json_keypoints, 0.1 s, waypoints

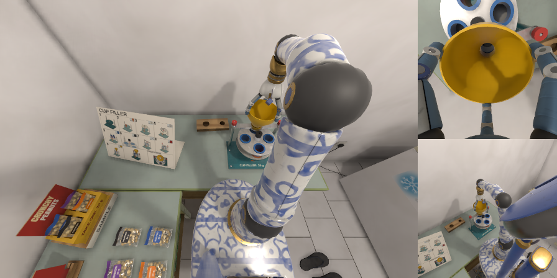R 485 -90 310, -1 -1 -100, 77 64 -1, 131, tips 0 -75 148, 63 36 148, -64 36 148. Base. Camera 12 152 758, 57 1 -82, 1 -100 0
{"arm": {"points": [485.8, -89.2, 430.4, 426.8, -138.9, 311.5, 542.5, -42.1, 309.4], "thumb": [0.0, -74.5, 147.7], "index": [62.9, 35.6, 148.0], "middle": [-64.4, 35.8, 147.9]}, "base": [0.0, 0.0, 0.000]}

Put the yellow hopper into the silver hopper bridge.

{"arm": {"points": [485.6, -89.2, 423.5, 432.4, -134.1, 304.4, 536.9, -46.7, 302.7], "thumb": [-0.5, -70.5, 148.7], "index": [58.9, 32.1, 149.0], "middle": [-58.9, 31.8, 149.4]}, "base": [0.8, 0.3, 0.000]}
